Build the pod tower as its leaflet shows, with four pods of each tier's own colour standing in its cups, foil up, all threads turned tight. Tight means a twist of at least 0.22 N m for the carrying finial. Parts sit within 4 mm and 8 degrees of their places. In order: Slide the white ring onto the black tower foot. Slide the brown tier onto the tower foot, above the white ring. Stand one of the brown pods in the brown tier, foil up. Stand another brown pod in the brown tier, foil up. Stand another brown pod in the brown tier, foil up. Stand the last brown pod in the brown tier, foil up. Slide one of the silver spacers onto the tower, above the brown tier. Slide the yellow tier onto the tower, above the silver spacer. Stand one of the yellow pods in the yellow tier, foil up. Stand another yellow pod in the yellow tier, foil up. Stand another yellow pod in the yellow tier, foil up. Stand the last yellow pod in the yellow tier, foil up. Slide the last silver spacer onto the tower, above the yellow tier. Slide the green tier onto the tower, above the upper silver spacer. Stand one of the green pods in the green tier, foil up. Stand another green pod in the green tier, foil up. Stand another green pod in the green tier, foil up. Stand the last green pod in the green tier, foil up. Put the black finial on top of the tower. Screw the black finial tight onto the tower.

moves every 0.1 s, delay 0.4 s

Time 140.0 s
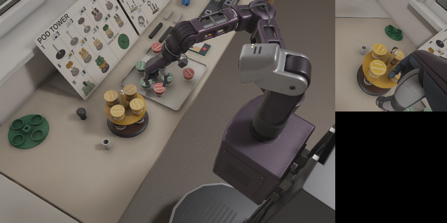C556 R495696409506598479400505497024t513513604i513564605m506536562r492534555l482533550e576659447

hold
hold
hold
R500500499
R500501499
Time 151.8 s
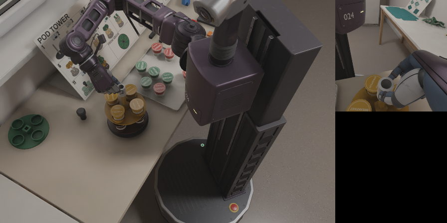C556 R462697406546587520538501408012t513522604i513555605m506537553r492534548l482534544e460658477

R501500499
hold
R501502499
R501511499
R501520499
R500524500
R500523500
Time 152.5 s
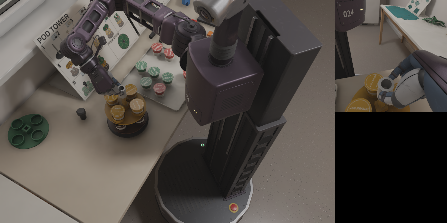C556 R463699406546587520538501408012t513522604i513555605m506537553r492534548l482534544e460659477

R501519499
R501515499e499502498
R501508499
hold
R501500499
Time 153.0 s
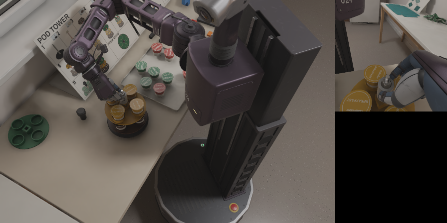C556 R462709406546586520538501408012t513522604i513555605m506537553r492534548l482534544e459662477

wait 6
Rt500508498i501493498
Rt500501500i500499500
Rt500498500i500502500
Rt500496500i500504500
Rt500494500i500506500m500500502r500500502l500500501
Ri500506500m500500505l500499503
Rt500497500i500504500r500499505
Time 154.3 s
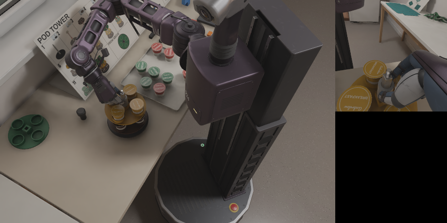C556 R463712406546587520538501408013t513521605i512556605m506537553r492534548l482534544e459663476

Rm499500505r500500503l501498503
Rm499500504r500500502l501499502
Rm500499504r500500502l501499502
Rm500500502
Rm500500501l500500501
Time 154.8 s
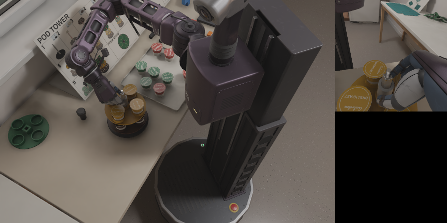C556 R463712406546587520538501408022t513515605i512563605m506537558r492534551l482533546e459663476

Rm500500501r500500502
R500497499t500494500i500506500
R500484499t500483500i500518500l500501501
R497471499500503500500
R485468498500512500500
R472475497500522500500
R461492497500530500500t500498500
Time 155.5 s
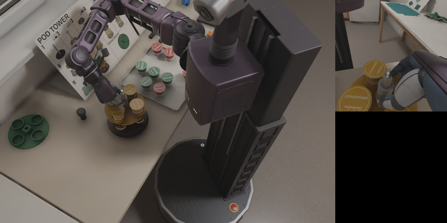C556 R462711406546587520538501408023t513514605i512564605m505536562r492533555l482532549e459662476

R458507497500533500500
R457517497500534500500
R457519496500534500500e506503505
R457521496500535501500e504503504
R457520496500535501500e502503502
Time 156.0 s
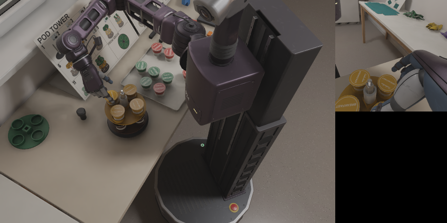C556 R453700404549587507514501401048t513498605i512581605m505536563r492534555l482533550e461660479

R458520496500535501500e500504500
R458520496500534501500e498502498
R458520495500534501500e495501495
R458520495501535501500e492496491
R460520495501534501500e488491486
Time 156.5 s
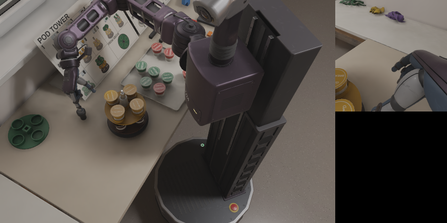C556 R431709402546586479456501410049t513497605i512581605m505536563r492534555l482533550e463662481

R460519495501534501500e486494484
R462518495500532501500e485502482
R463518494500531501500
R461519494500533501500
R459518494500534502500e485528475
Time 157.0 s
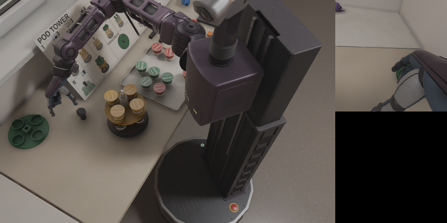C556 R409719399526587458414502449049t513497605i512581605m505536563r492534555l482533550e460661477

R459520494500535502500e483529469
R459520493500535501500
R464517493501531501500
R471514494501525501500
R482509496501517501500
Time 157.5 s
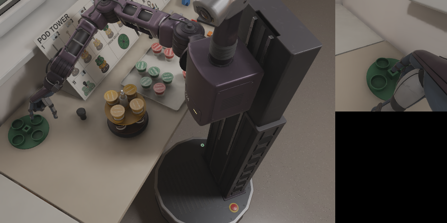C556 R389728396500587450400501501049t513497605i512581605m505536563r492534555l482533550e452666467

R493505498
R500501499
hold
hold
hold
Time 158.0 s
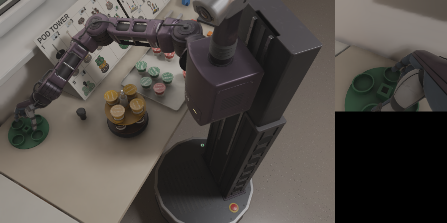C556 R371736394478587455411501546049t513497605i512581605m505536563r492534555l482533550e446675450

R500506501
R498513502500499500500
R499517501
R500516500
R501514500
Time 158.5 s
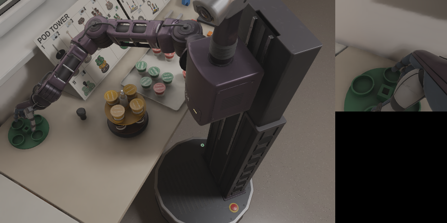C556 R371736394476587456412500548049t513497605i512581605m505536563r492534555l482533550e445676449

R501510500
hold
hold
hold
hold
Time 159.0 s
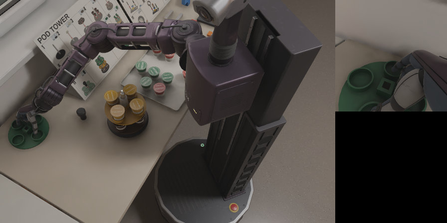C556 R370743395477587456412501547049t513497605i512581605m505536563r492534555l482533550e446680447

hold
hold
R501499500
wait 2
Rt500511500i500488500
hold
Rt500510500i500489500
Rt500499500i501500500
Rt500505500i501493500m500500499r500500499
Rt500513499i501485499m500500497r500500498l500500498
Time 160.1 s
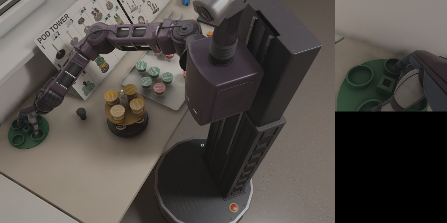C556 R370745395477587456412500547046t513499605i512579605m505536563r492534555l482533550e446681447

Rt501519499i501480498r500500497
Rt501519499m500500497
R504492499500498501500t502521498i502479497m500500497r500500498l501500498
R509480498500494500500r500500498e501485514
R520469497500486500500m500500497r500500498l501500498e504477526
R533466495500476500500t501521498r500500498l500500498e508474534
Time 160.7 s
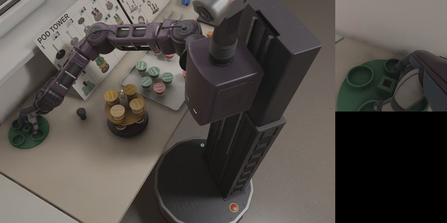C556 R370745395477587456412500547035t513505605i513571605m505536560r492534553l482533548e446681447

R542466493500469500500
R546467492500467500500m500500498r499500498l500500498
R547468491500466500500
R547468491500465499500
R547468490500465499500m500501498r500501499l500501499
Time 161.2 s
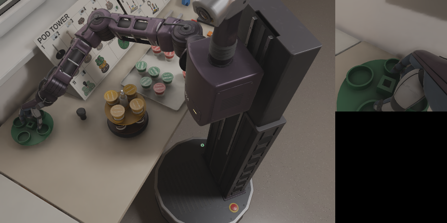C556 R379734393487587452403500526035t513506605i513571605m505537556r492533550l483533545e447674456

R547467490500465500500
R547468490500465500500
R547468490500466499500
R547467489499465499500r500501499l500501499
R547467488499465499500
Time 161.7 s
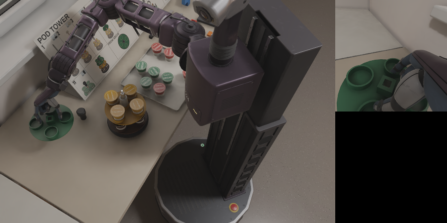C556 R403719389515587453405500469035t513506605i513571605m505537554r492534548l482533544e454662470

R548468488500465499500e499494498
R548468488500465499500
R548468489500465500500
R548468489500465500500t502520498r500501500
R543472490500469499500
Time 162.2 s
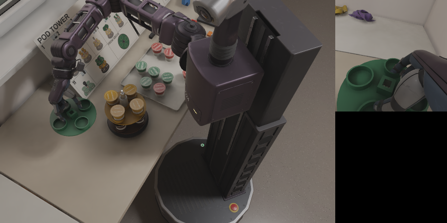C556 R426703385538587469437500422036t513506605i513571605m505538553r492535547l482535543e457658474

R535477491500476499500
R523485494500484499500
R511492497500492499500
hold
hold
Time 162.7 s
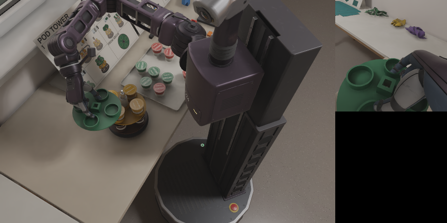C556 R448689382549587494487501401036t513506605i513571605m505538553r492536547l482535543e454654469

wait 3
R502500499
R502500498
hold
R501500499
hold
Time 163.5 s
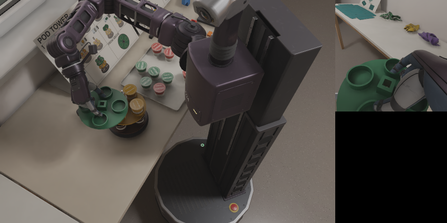C556 R452686381550587499497501400036t513506605i513571605m505538553r492536547l482535543e452653466

hold
B500499499
B496495491
B488486475
B479477458
B472468443
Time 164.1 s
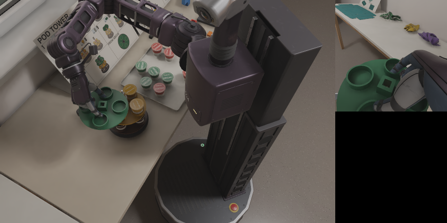C556 R452686381550587499497501400036t513506605i513571605m505538553r492536547l482535543e452653466

B468464434
B465461429
B467463432
B471467439
B476473450
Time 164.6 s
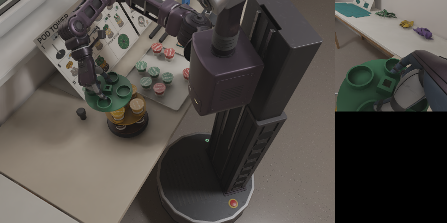C556 R455686401550587494487501401036t513506605i513571605m505538553r492536547l482535543e465653487

B483481466
B492491484
hold
hold
hold
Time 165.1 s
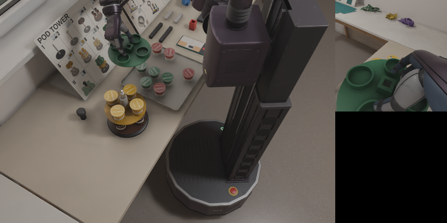C556 R469686445547587483464500407036t513506605i513571605m505538553r492536547l482535543e497653525

hold
hold
hold
hold
R501508498
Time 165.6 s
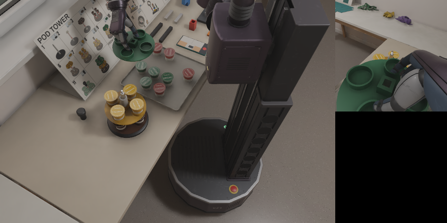C556 R471686449546587482462501408036t513506605i513571605m505538553r492536547l482535543e501653529

R501516497
R501520497
R500516498
R501510499
hold
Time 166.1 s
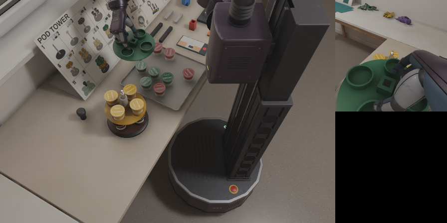C556 R471687449546587482462501408036t513506605i513571605m505538553r492536547l482535543e501654529

hold
hold
R497499483
R494499468
R492499455500499501500e472493473
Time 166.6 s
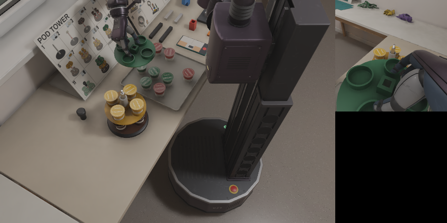C556 R471694449546587482462501408036t513506605i513571605m505538553r492536547l482535543e501657529

R491499452e472492470
R491499451e472492466
R491500450e472493461
R491499450
R491500452500500501500
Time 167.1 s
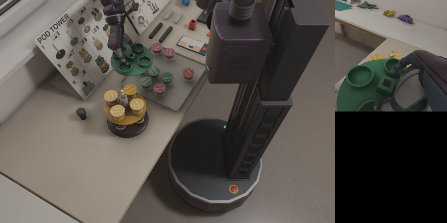C556 R469694436546587482463501407036t513506605i513571605m505538553r492536547l482535543e494656523

R493503459
R494506468
R497505482
hold
hold
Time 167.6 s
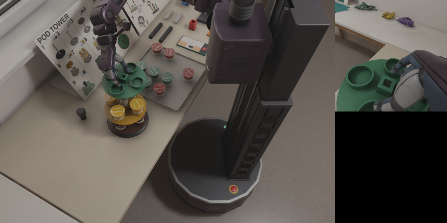C556 R464694413546587483463501407036t513506605i513571605m505538553r492536547l482535543e481653504

hold
hold
hold
R501500499
R502501500
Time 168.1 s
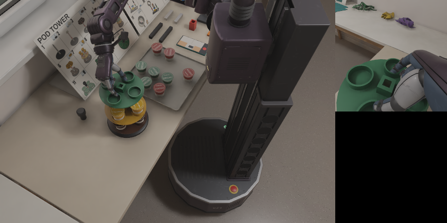C556 R463696407546587482463500407036t513506605i513571605m505538553r492536547l482535543e477654497

R502503500
R501505499
R501505499
R501505499
R501505499
R501505499
R501505499
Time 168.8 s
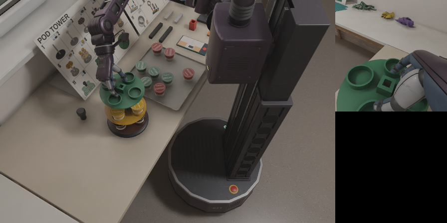C556 R463698407545587482463500407036t513506605i513571605m505538553r492536547l482535543e477654497

R501505499
R501505499
R501505499
R501505499
R501505499
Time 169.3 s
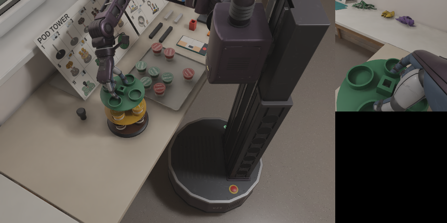C556 R463700407546587482463500407036t513506605i513571605m505538553r492536547l482535543e477656497

hold
hold
hold
hold
hold
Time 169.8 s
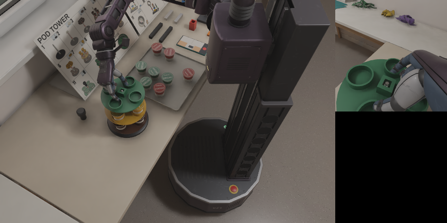C556 R463703407545587482463500407036t513506605i513571605m505538553r492536547l482535543e477658497

R501503499e500499500
R501506499e500500500
R501507499
R501506499
hold
R501501499
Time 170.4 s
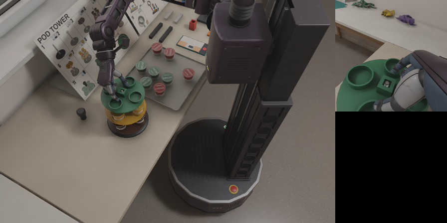C556 R463704407545587482463500407036t513506605i513571605m505538553r492536547l482535543e477658497

hold
hold
Rt501511500i500490500
Rt500499500i500499500
Rt500498500i500502500
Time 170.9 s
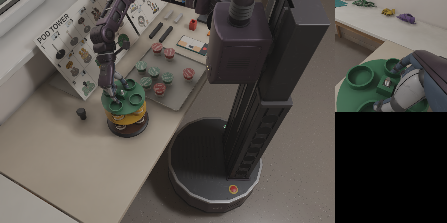C556 R463706407545587482463500407036t513506605i513571605m505538553r492536547l482535543e477659497

Rt500496500i501504500
Rt500494500i500507500m500499502r500500501l500500501
Rm500500505r500499504l500498504
R501500499t500498500m500500506r500499503l500499503
Ri500501500m500500505r500499505l501498503
Rm500500505r500499504l501499504
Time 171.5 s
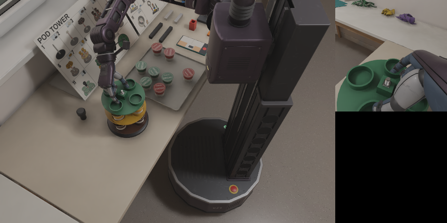C556 R463706407545587482463500407040t513503605i513574605m505538553r492536547l482535543e477659497

Rt499501500r500499504
hold
Rm500500501
Rr500500501l500500501
R501497499t500504500i500495500
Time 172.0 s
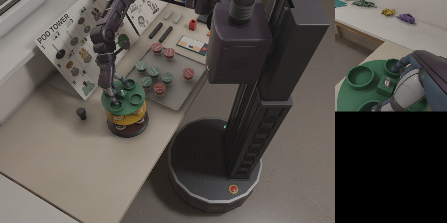C556 R463706407545587482463500407046t513499605i513579605m505537560r492534553l482533547e477659497

R501485500
R503471503500498502500
R508465514501493506500t500502500i500498500
R514467527501487511500t500509500i500491500m500500499r500500498l500501499e513481523
R519482540501482515500t500502500i500497500m500499500r499500500l500501500e518488532
R522498548501478517500t500509500i500490500m500500498r500500499l500501499
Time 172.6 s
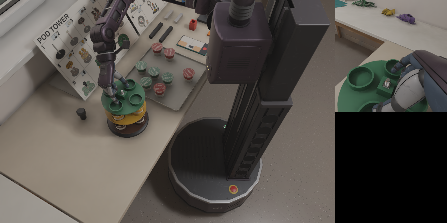C556 R463704407546587482463500407041t512502605i513576605m505537562r492534555l482532550e477658497

R524509551501477518500t500496500i500505500m500500501r500500501l500500501
R524512551502476519500
R523517549502477518500
R521523545502479517500e530512533
R517536535501484512500e526516527
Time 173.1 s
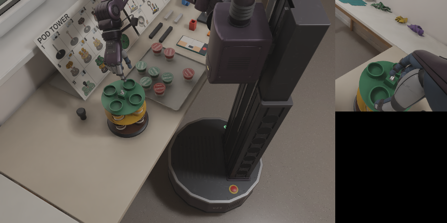C556 R469693422531595491485496401032t512508605i513569606m505536562r492534555l482533550e484652509

R511547521501490508500e516519516
R505555509501495503500
R502554502501498501500
R501546500
R501533500
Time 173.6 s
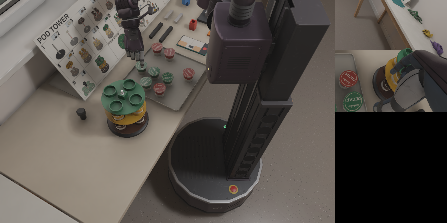C556 R478704445503600499521498402038t513504605i513574606m505537562r492534555l482533550e498658527

R501519500
hold
hold
hold
hold
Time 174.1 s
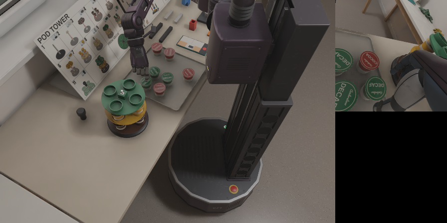C556 R479727448500600500525500403039t513504605i513574606m505537563r492534555l482533550e498669528

hold
R500499499
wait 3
R501507496
R502513493
R502518494
R501517497
R501514499e499505498
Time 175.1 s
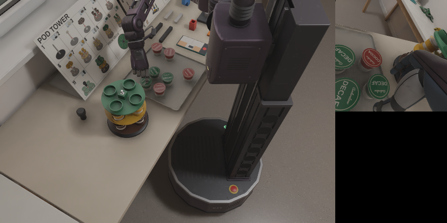C556 R479729448500600500525500403039t513504605i513574606m505537563r492534555l482533550e498670527

R501509499e499500499
R501505499e499499499
Re500500500
hold
hold
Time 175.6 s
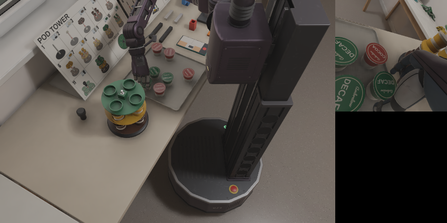C556 R479737446500600500525500403039t513504605i513574606m505537563r492534555l482533550e497674526

Rt500510500i500489500
hold
Rt500509500i500489500
Rt500500499i500499500
Rt500501499i500496499m500500499l500500499
Rt501506499i501491498m500500497r500500498l500500498
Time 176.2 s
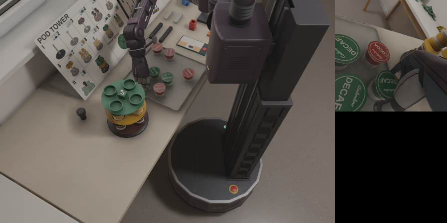C556 R479738446500600500525500403032t512508605i513569606m505537563r492534555l482533550e496673525

R500491499t501509499i501490498l501500498
R500476499t501512499i501489499m500500497r500500497l501500498
R500459499m500500497l501500498
R501448498t500511499i501490499r500500498
R498443493m500500497r500500498l500500498
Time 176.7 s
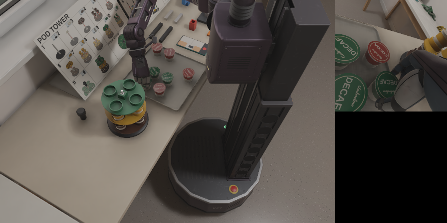C556 R479738446500600500525500403027t513510604i513563605m505537561r492534555l482533549e496673525

R496442487500499500500i501489498r500500498l500500498e493471493
R492445479500498500500
R489449471500497500500m500500498r500500498l500500498
R486456463500497499500
R483462457500496499500
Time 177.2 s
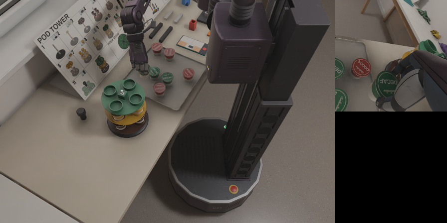C556 R479715445500600500525500403025t513512604i513563605m505537557r492534551l483533546e497665527

R481469453499496500500t501510499m500501498r500501498l500501499e472482456
R480473450499496500500e475483454
R480476448499496500500
R480480448499496501500
R480489448499496501500r499501499l500501499
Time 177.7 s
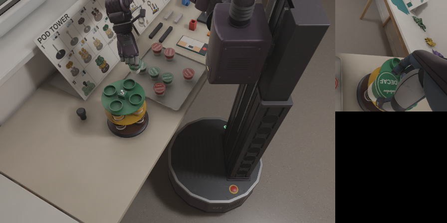C556 R472693429500600500531500405025t512512604i513563605m505537554r492534549l482533544e487653514

R480504449499496501500e486503446
R484518460
R491527477500499501500
R497525492
hold
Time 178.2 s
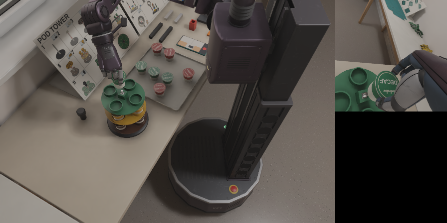C556 R462683403501600499538499407026t513512604i513563605m505538553r492535547l482535543e476647488

R501504500
hold
hold
hold
hold
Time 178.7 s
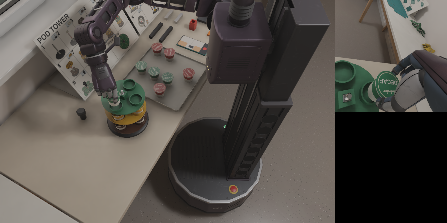C556 R458693395501600499539499408026t513512604i513563605m505538553r491535547l482535543e473652476

hold
hold
R501500500
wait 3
R502504498500500498500
R502509497500500497500
R502514497
R502515498500500499500
R502512498
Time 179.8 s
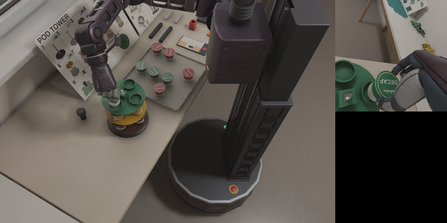C556 R458693395500600499539499408026t513512604i513563605m505538553r491535547l482535543e473653477

R502509499
R502505499
hold
hold
Rt500508500i501492499r500501500
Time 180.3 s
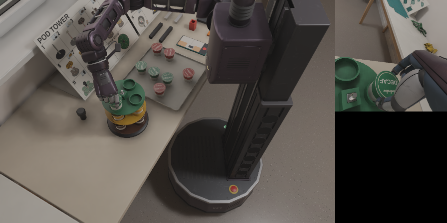C556 R459699394504600499539497408026t513512604i513563605m505538553r491535547l482535543e472657476

Rt500503500i500497500
Rt500499500i500501500r500499500
Rt500497500i500503500r500499500
Rt500495500i500505500
Rt500491500i500512500m500499504r500500503l500499503
Rt500494500i500509500m500500505r500499503
Rt500498500m500500505r500499506l500498505
R501497500m500500505l500499502
R502485502m500499504e501490502
